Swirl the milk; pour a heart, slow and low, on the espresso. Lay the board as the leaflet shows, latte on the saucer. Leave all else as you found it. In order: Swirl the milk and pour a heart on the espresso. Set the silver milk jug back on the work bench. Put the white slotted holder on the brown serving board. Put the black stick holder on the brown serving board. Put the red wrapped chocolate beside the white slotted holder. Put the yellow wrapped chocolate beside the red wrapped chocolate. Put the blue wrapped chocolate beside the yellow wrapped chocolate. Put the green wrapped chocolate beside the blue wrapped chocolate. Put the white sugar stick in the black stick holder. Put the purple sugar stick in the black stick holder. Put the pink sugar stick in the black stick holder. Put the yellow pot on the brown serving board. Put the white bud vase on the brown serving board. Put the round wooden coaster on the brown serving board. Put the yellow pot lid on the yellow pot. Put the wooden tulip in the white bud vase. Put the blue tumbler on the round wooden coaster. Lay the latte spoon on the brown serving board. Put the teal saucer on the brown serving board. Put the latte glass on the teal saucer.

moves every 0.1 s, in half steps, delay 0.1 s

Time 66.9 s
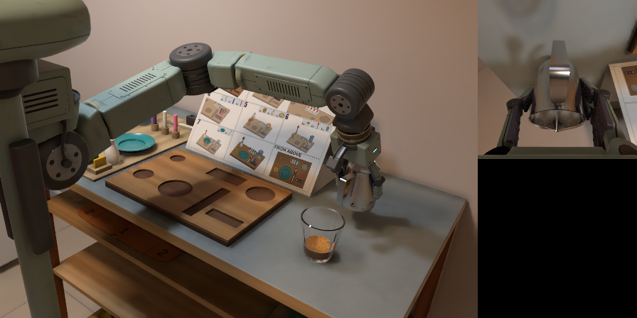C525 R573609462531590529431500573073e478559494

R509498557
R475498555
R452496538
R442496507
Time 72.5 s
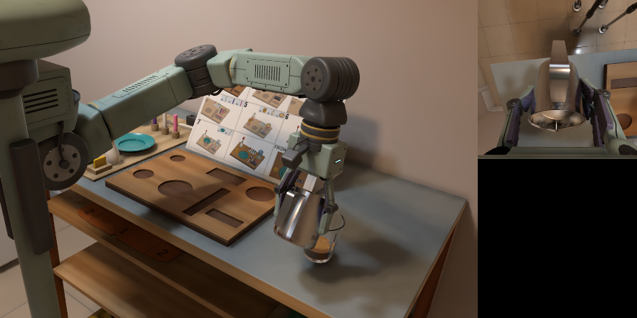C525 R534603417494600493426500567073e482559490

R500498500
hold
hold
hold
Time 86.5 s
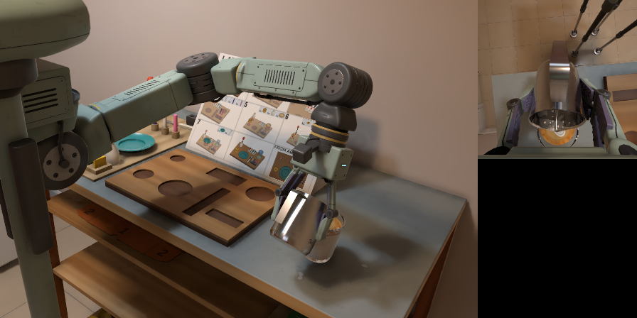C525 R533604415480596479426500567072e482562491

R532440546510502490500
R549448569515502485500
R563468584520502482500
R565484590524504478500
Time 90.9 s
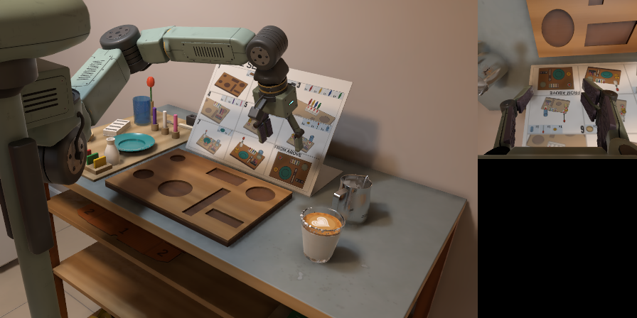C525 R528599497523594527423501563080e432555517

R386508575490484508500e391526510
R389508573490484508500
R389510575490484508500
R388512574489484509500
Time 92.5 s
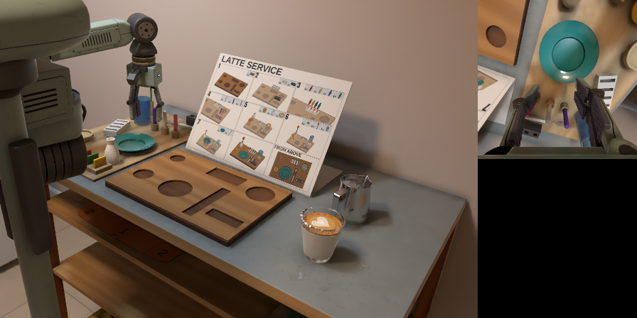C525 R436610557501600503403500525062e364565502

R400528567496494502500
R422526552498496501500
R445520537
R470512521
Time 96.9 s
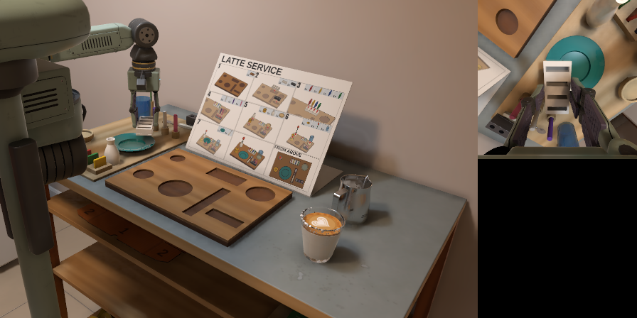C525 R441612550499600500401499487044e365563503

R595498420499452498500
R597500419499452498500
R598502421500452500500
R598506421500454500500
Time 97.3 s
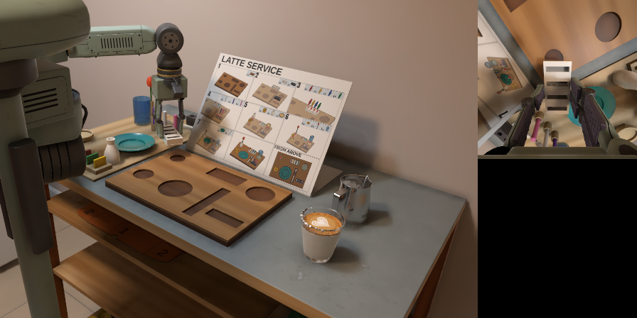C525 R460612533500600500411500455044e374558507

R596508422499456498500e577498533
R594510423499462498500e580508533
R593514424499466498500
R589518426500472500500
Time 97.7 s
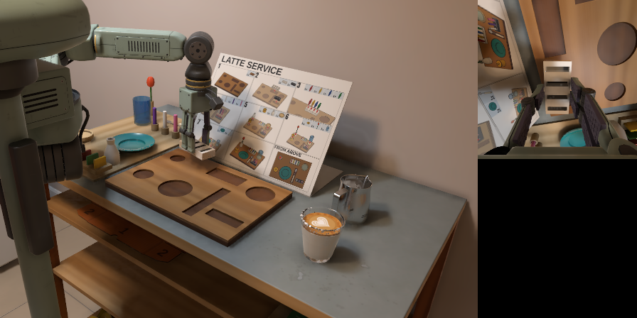C525 R481613517499600500429500430044e391555513

R578522434500478500500e581508519
R560522451501486497500e564534522
R535518472e538534515
R515508490e515514506
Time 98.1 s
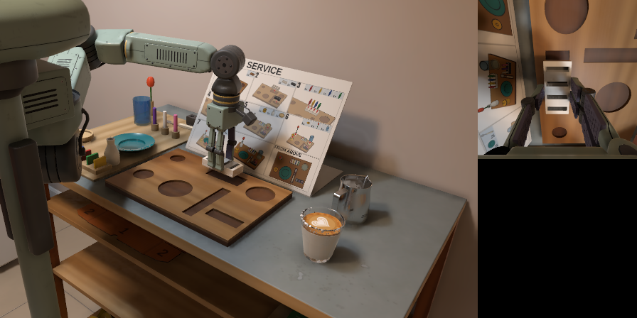C525 R497618503499600500441500419044e408557518

hold
hold
hold
hold
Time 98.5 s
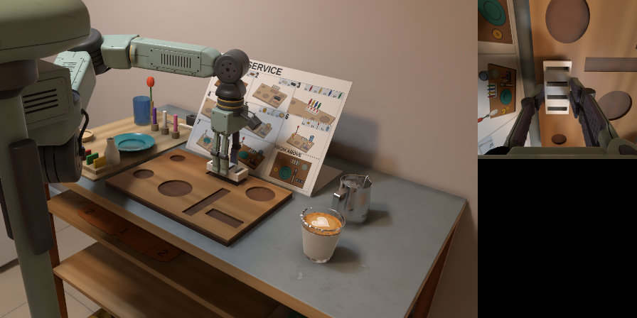C525 R499619501500600500441500419044e410558518

R500506500
R497510499
R497514499
R500512500
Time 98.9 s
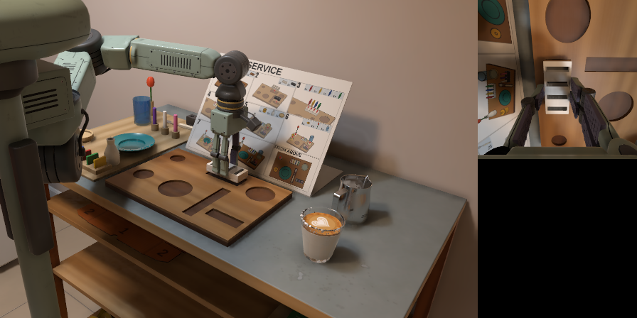C525 R499620501500600500441500419044e410559518

R500512500
R500510500
R500508500
R500504500
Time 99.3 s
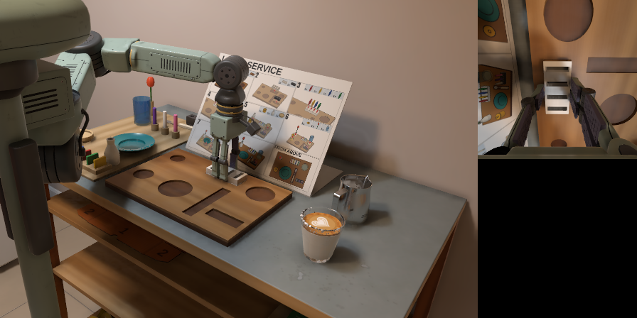C525 R499623501500600500441500419044e410560519

hold
hold
R500502500500500500512
hold
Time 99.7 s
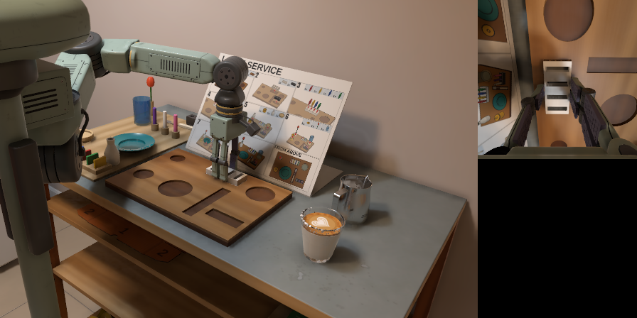C525 R499623502500600500441500419044e409560519

hold
hold
hold
hold
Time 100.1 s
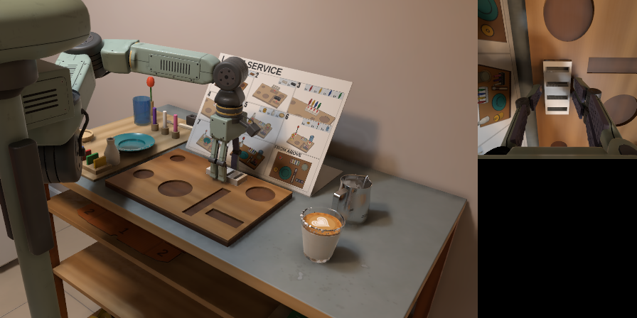C525 R499623501501600500441500419056e409561519

R500494500
R500486500
R500472500
R500458500
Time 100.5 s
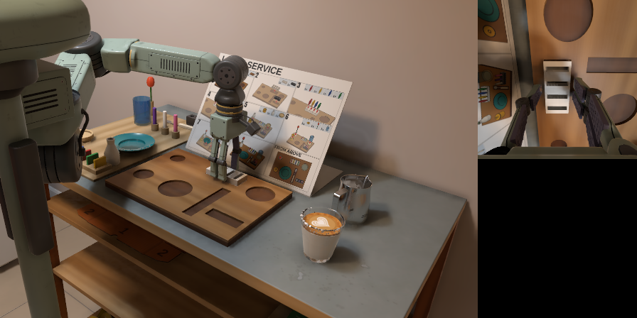C525 R499622501500600500441500419056e409560519

R497444504500498500500
R494432510500496500500
R487426518499490503500
R481428531498482501500
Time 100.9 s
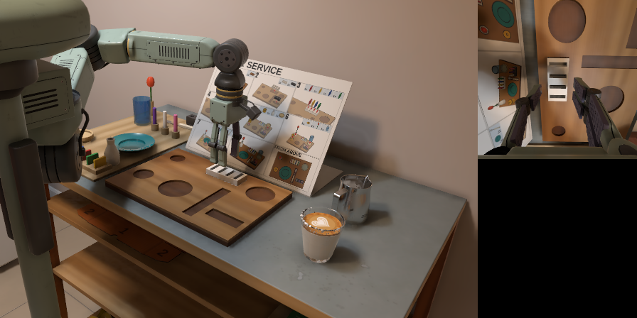C525 R498611502501600500442500418056e408555517

R477436540500476500500
R472438548500472500500
R469444551501470502540
R467448557500468500540
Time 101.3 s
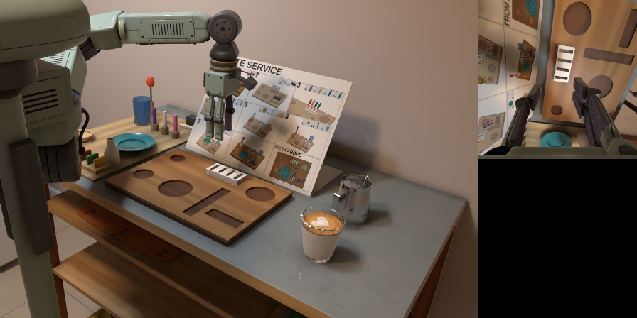C525 R493597510500600500456500410056e404549514

R467454560500466500540
R466458562500464500540
R464460563501462502500
R463462566501460502500
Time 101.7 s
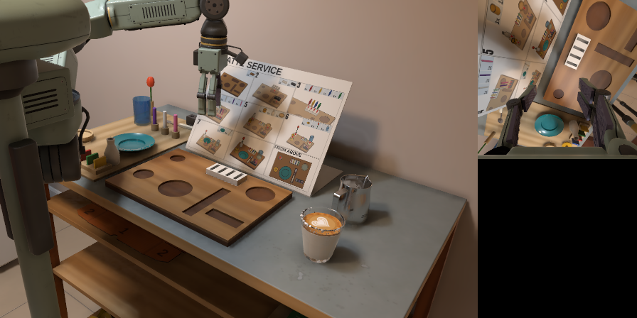C525 R486587522501600499479499402078e398545511

R466466567501460502500
R465468569500460500500
R467472569502460499500
R466472571503458501500
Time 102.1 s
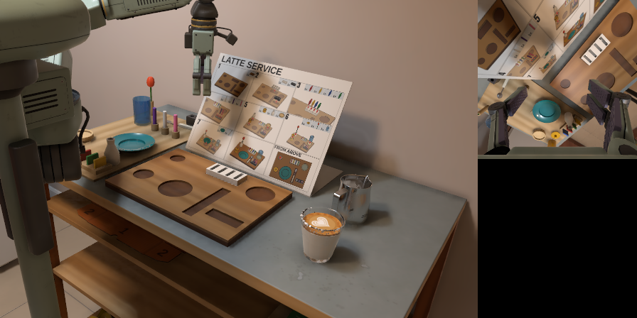C525 R479579536500600499508499400101e396541508

R469476572501460502500
R471480576501460502500
R472484577501460502500
R474486576502462499500
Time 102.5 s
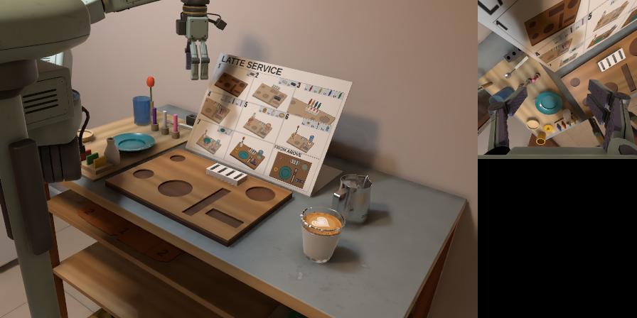C525 R472574552500600499537499407101e398539508

R476490577502464499500
R480496580503464501500
R488502582501466502500
R495510583501470502500
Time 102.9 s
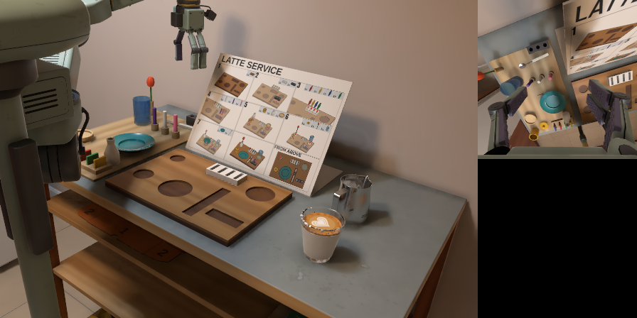C525 R467572568500600499561499420101e405540510

R503520580503472501500
R515532576503474501500
R529542564503480501500
R541548550503488501500
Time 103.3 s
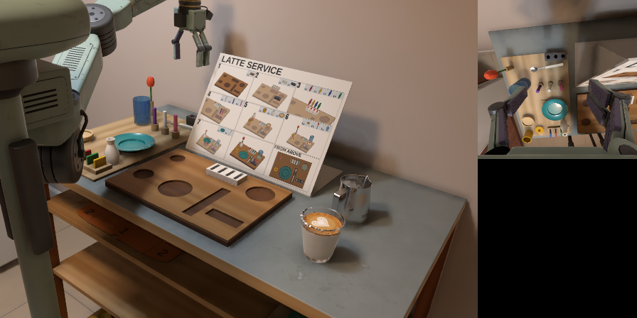C525 R467575584500600499576499435101e421545513

R537554534
R520560516
R505568504
R500570500
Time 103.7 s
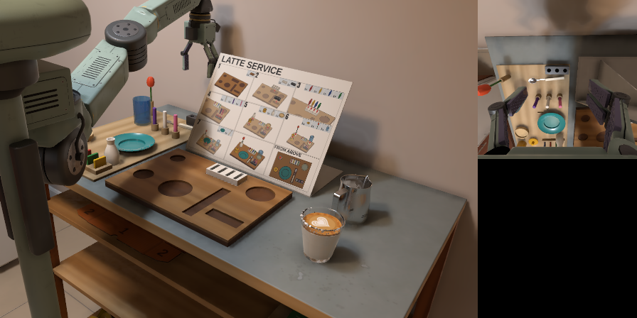C525 R473586592500600500580500439101e435553515

R502572499
R503572501
R500574500
R500572500
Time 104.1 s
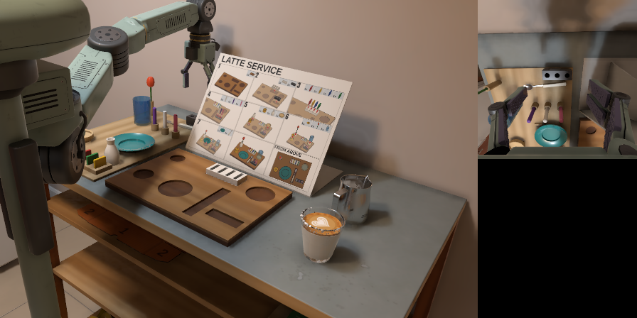C525 R473601592500600500579500439101e423558518

R500562500
R500544500
R500526500
hold
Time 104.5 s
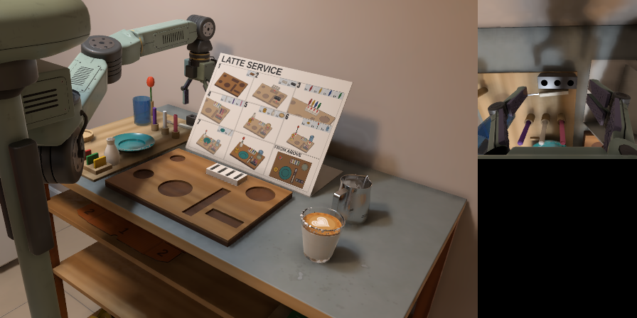C525 R473614592500600500579500439101e419563520

R500502500
hold
hold
R500508500
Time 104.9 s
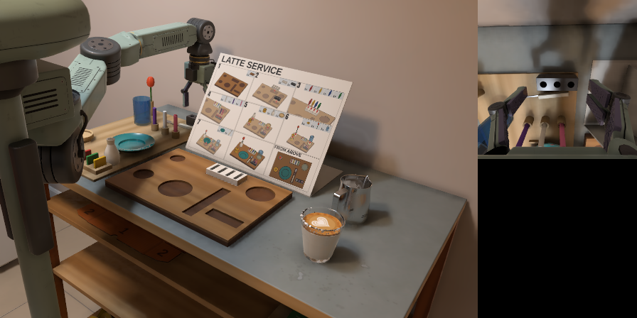C525 R473615592500600500579500439101e418564520

R500520500
R500536500
R500544500
R500540500
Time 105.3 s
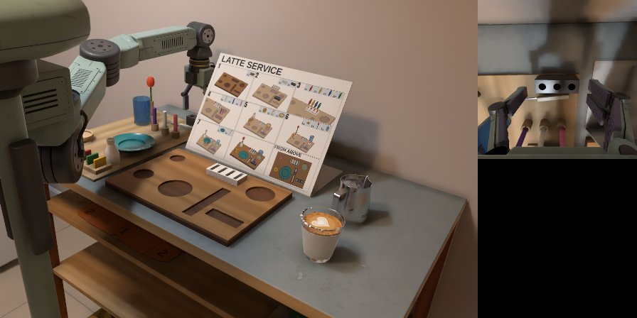C525 R473619592500600500579500439101e418565520

R500528500
R500516500
hold
hold
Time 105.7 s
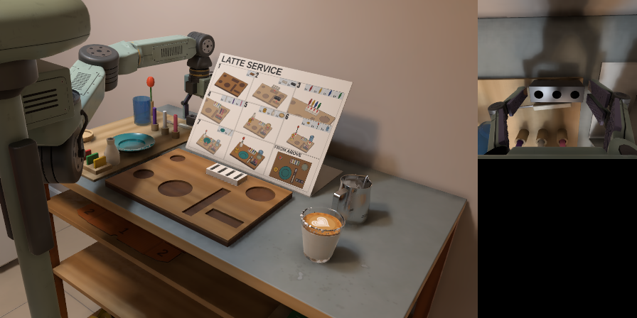C525 R473626591500600500579500439101e417568521

hold
R500498500500500500477
hold
hold
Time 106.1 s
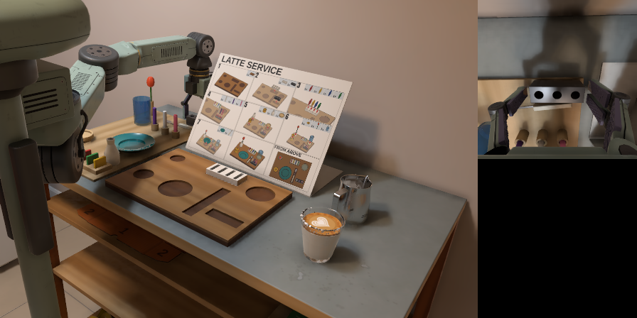C525 R473626592500600500579500439101e416568521

hold
hold
hold
hold
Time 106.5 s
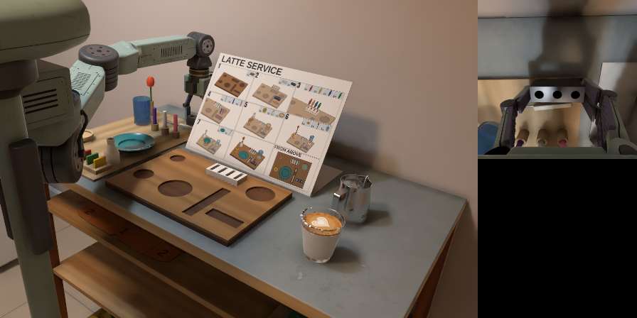C525 R473625592500600500579500439084e416568521

hold
R500492500
R500476500
R487454493
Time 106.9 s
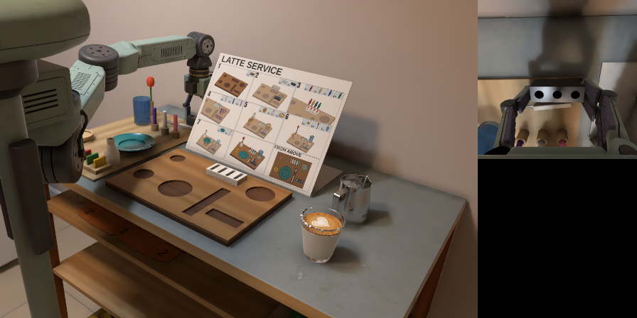C525 R473625592500600500579500439083e417568521

R463440482
R443428463
R440420442
R453418419
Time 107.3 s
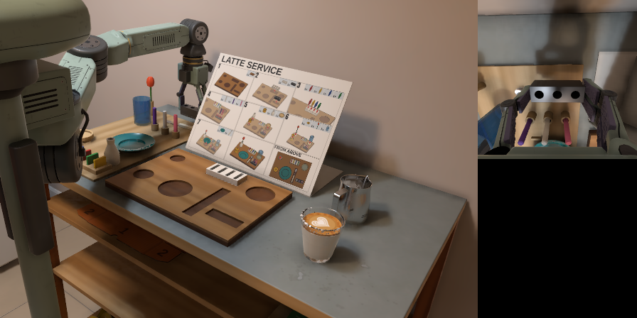C525 R467614588500600501579500439083e408561519

R472426404497498499500
R487436390
R501446385e446468468
R511450380e456478474
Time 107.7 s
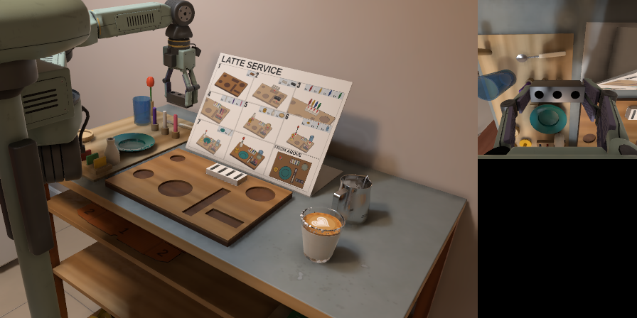C525 R460599569501600501580500440083e391550511

R519456377e467480477
R525464379e481496490
R532470375e490498494
R536476379
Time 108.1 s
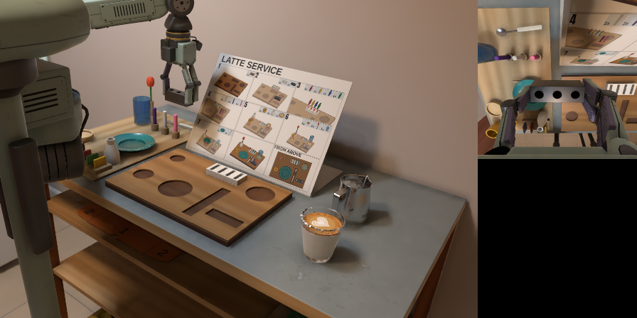C525 R463590544500600501580500440083e383546506

R541478377498498501500e511488499
R543482376e522500511
R546486376e528494510
R547490378e537488509
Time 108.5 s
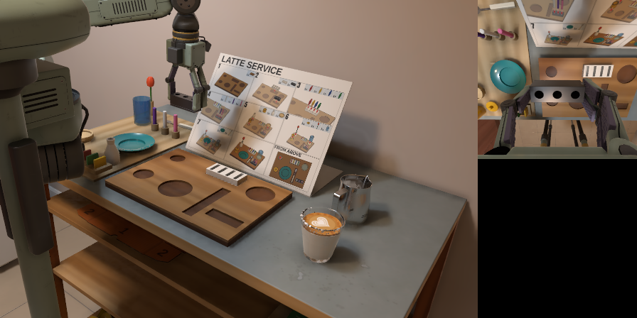C525 R471585519500600501580501441083e384544506

R548494380e552500519
R550500379e564504524
R552504380e578506525
R553508381e587502521
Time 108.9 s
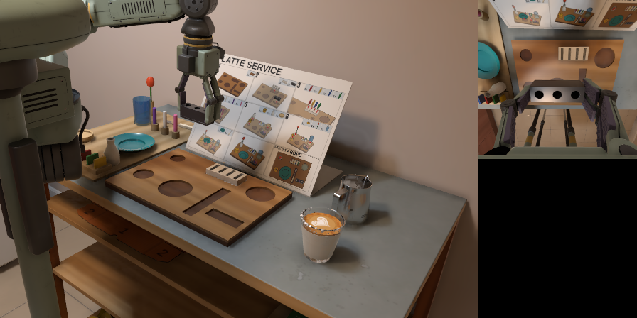C525 R481584494500600501580501441083e394543509

R553516381497498499500e598508521
R553526386e610520521
R552538387e615520514
R543548403e601522506
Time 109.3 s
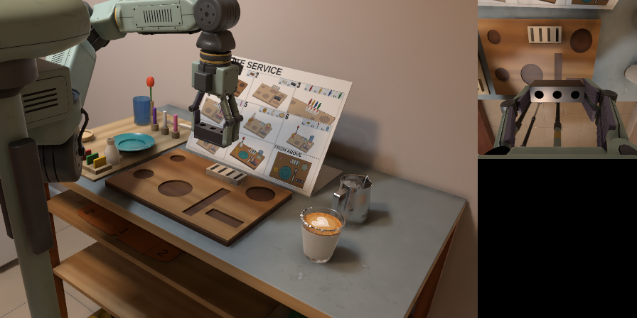C525 R492588470500600501581501441083e415544513

R531558424e586536507
R520566454e556542510
R510574481e526538511
R502580495e509534511
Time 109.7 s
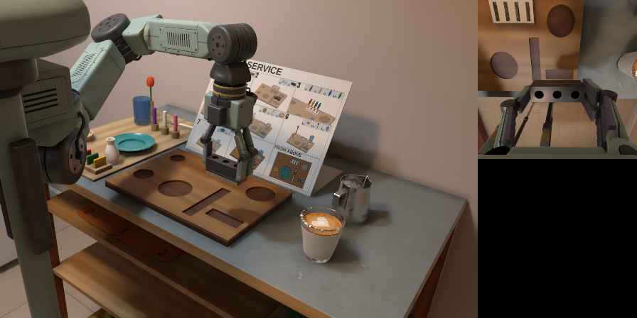C525 R498599454499600500581501441083e432550514

R500586500e503538514
R500576500
R500554500
R500530500
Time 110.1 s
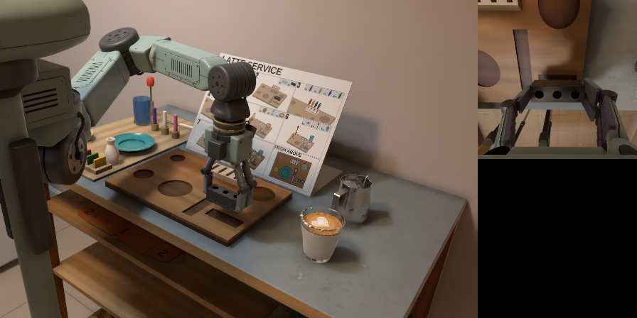C525 R499616453500600500581500441083e434557517

R500512500
hold
hold
hold
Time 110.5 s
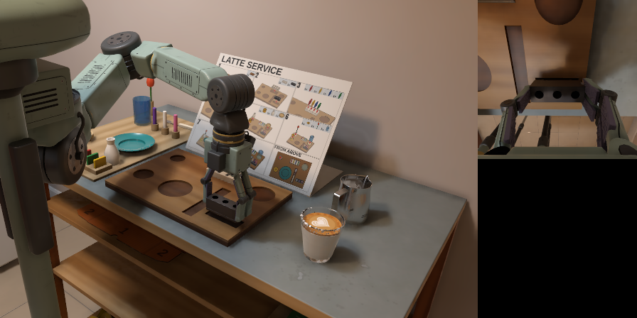C525 R499620453500600500581500441083e434559517

R499504498
R498510496
R499512498
R500512500500502500500
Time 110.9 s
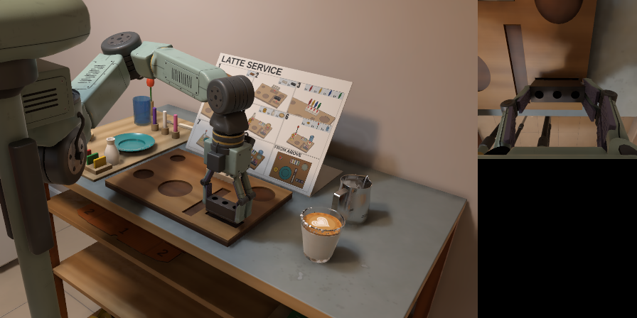C525 R498621453500600500581500441083e435559517

R500512500
R499512498
hold
R500504500
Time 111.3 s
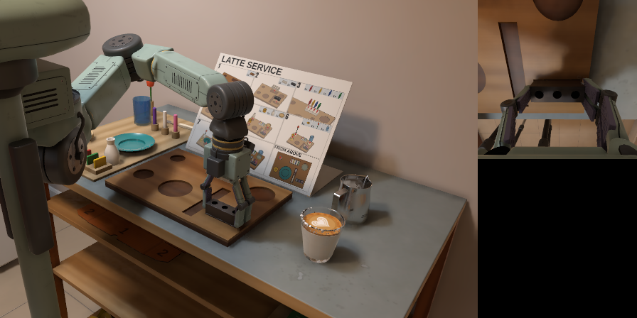C525 R498624453500600500580500441083e435560517

hold
hold
R500500500500500500512
hold
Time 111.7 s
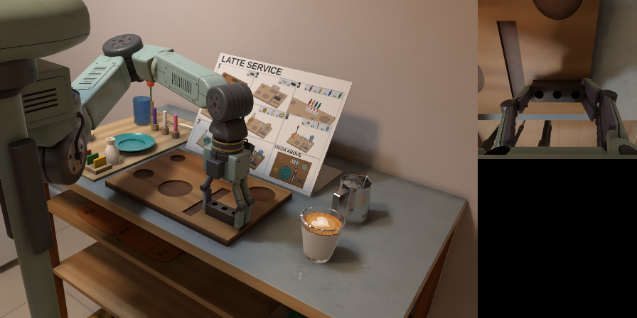C525 R498624453500600500580500441083e435560517

hold
hold
hold
R500492500
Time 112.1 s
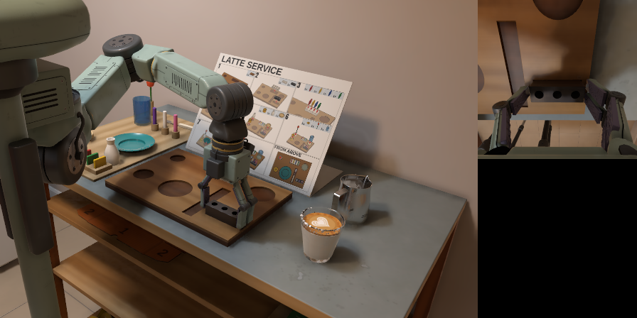C525 R498625453500600500580500441096e435560517

R500482500
R500468500
R497456506
R482446530
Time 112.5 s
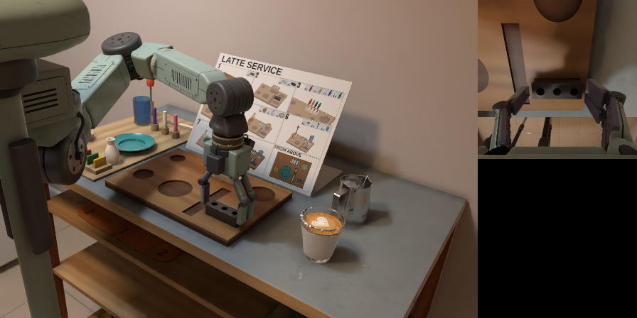C525 R498621453500600500580500441096e435559517

R464442559
R444448581e393512513
R430458593500500500460e381526508
R420466599501500502460e370528501
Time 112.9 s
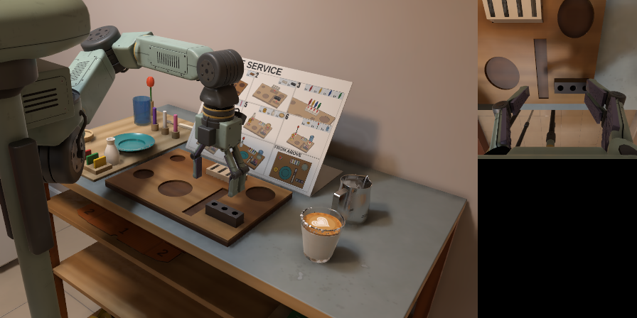C525 R492610463501600500580499441096e420558518

R414470600501500502460e358500478
R410474593501500502460e355494466
R403476590501498502460e357486449
R396482585501498502460e362490437
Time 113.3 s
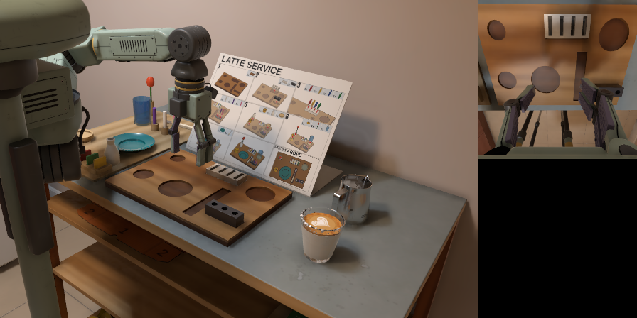C525 R474603483501600500581499441073e391560515

R391486581501500502460e367490425
R390490570501500502461e382486414
R384494567501500502500e389490406
R382500559e402494401
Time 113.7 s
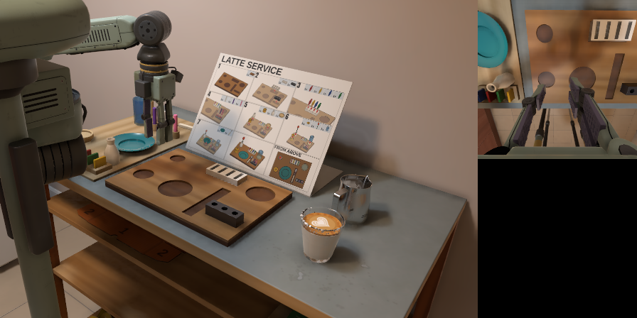C525 R452600500501600500581499441037e363558500

R380506552e413508404
R377516545e422504397
R380526539e433516404
R387542531e445510405
